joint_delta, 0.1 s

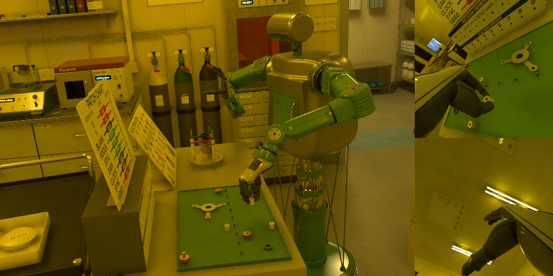R joints 41 70 -81 139 -105 -93 111, 377 -251 347, 93 0 36, -36 0 93, 96, tips 15 -12 123, 21 106 124, 4 106 125. L joints 99 69 -112 97 55 -45 59, 545 422 72, 1 0 -100, -98 -22 -1, 4, tips 15 -33 124, 16 -59 125, 7 -44 66. Torso joints 328. Base. Camera 1128 1519 702, -36 -88 -31, -91 40 -8

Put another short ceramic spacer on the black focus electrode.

R500501500501501500500500t500500500i500500500m500500500 L516482512580476433557496t501492498i501507498m500499498 B500500500
